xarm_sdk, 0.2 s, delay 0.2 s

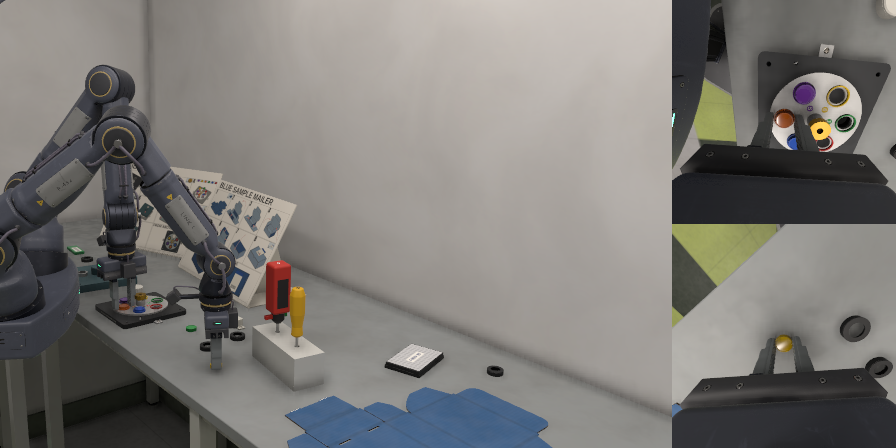R 492 -223 16, 0 0 -100, -1 100 0, 24. L 275 100 35, 0 0 -100, 86 50 0, 30. Base. Camera 443 -1583 651, 21 95 -24, 98 -21 4
right.set_servo_cartesian([492.0, -223.4, 15.5, -179.8, -0.1, -179.5])
right.set_gripper_position(184)
left.set_servo_cartesian([274.8, 100.2, 34.5, -179.9, 0.0, 120.2])
left.set_gripper_position(230)
base.move(0.0, 0.0, 0.0)

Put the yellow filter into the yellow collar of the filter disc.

right.set_servo_cartesian([490.6, -219.5, 34.0, -179.9, -0.1, -179.5])
right.set_gripper_position(138)
left.set_servo_cartesian([275.1, 100.1, 55.2, -180.0, 0.0, 120.2])
